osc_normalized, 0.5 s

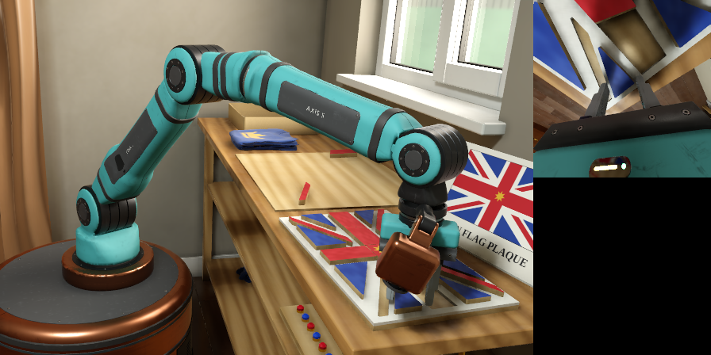R 173 -962 788, 0 0 -100, 64 -77 0, 48. Camera -480 -1409 1202, 59 75 -30, 79 -61 5

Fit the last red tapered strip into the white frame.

[0.215, 0.443, 0.157, 0.004, 0.003, 0.014, 0.58]
